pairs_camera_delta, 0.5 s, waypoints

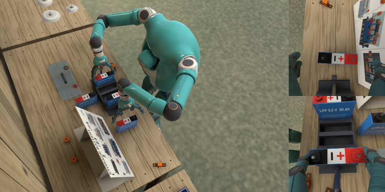R -263 -131 1700, 13 82 56, -87 37 -34, 125, tips 0 -73 145, 12 69 146, -12 69 146. L -94 123 1519, 6 79 61, -89 32 -33, 126, tips 0 93 134, 12 -92 135, -12 -91 135. Base. Camera 1493, 11 -52 -84

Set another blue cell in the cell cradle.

R: position x=+0 y=+0 z=+2 rotation rx=+0.1 ry=-0.1 rz=+0.1 grip=-7 thumb thumb_x=+0 thumb_y=-1 thumb_z=+0 index index_x=+0 index_y=+1 index_z=+0 middle middle_x=+0 middle_y=+1 middle_z=+0 | L: position x=-4 y=+6 z=+10 thumb thumb_x=+0 thumb_y=-11 thumb_z=+8 index index_x=+0 index_y=+12 index_z=+9 middle middle_x=+0 middle_y=+12 middle_z=+9 | base forward=+0 left=+0 turn_left=+0.0
